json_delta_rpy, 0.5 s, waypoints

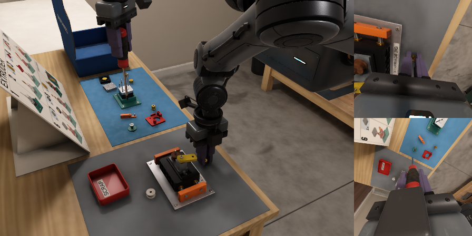R 454 -180 271, -1 1 -100, -79 -61 0, 30. L 322 32 18, 0 0 -100, -100 -1 0, 12. Base. Camera 657 525 595, -36 -71 -60, -89 45 0

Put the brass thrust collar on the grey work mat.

{"right": {"position": {"x": 0.2, "y": 0.2, "z": 0.2}, "grip": 0.00}, "left": {"position": {"x": 0.0, "y": 0.0, "z": -5.0}, "rotation": {"roll": 0.1, "pitch": 0.1, "yaw": 0.0}, "grip": 0.32}}
